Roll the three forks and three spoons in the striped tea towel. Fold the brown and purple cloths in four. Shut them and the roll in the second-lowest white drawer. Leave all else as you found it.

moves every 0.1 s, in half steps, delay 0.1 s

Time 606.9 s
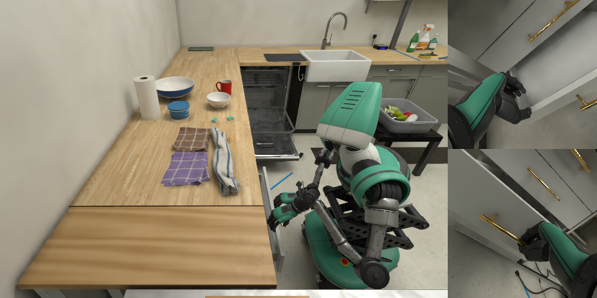C535 R574769479462593501407462501000t515553621i521561624m505559623r488562621l472569610e656737554 L558730426501600500600499498036t515479624i521428625m504428625r487427622l473425609e630722366

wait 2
R504496498t504523487i500487495l501497500
R508496497499502499500t504520489i500488496m500498499
R513496498500502497500t503517491i499490497m500499500r500497499
R517494496500500497500t503516492r500497499
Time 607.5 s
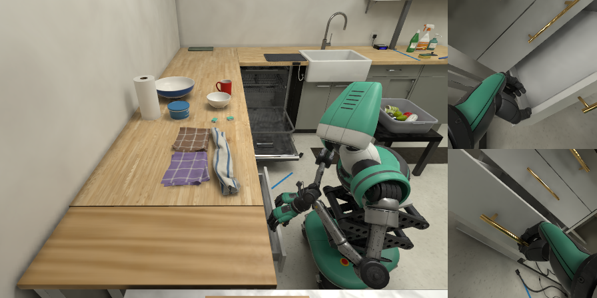C535 R575769479463593500407463502000t515553621i522561624m505559623r488562621l472570610e657737554 L558730426501600500600499498036t515479624i521428625m504428625r487427622l473425609e630722366

R517496496500500497500t503515492i499490497
R515496498500500497500r500497499
R515496498501500496500t503515493i500491497l501497499
R517496496500500494500t503514493
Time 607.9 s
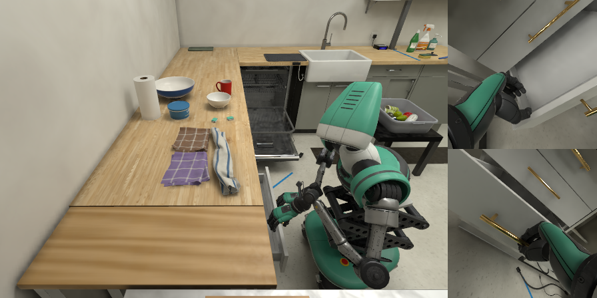C535 R577769479465594500406465501000t515552621i521561625m505559624r487562621l472570610e658737555 L558730426501600500600499498036t515479624i521428625m504428625r487427622l473425609e630722366

R517496496
R515496498500502497500l500498500
R515496498500502497500
R517496496501500496500
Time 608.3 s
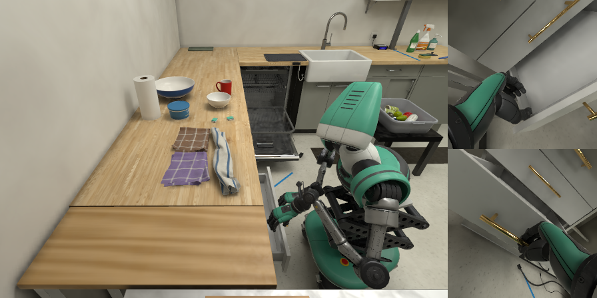C535 R580769479468595500405468502000t515552621i521561625m505559624r487562621l472570609e659737555 L558730426501600500600499498036t515479624i521428625m504428625r487427622l473425609e630722366

R518496498501500496500t502514493
R518496498
R515496498500500497500
R515496498498500496500
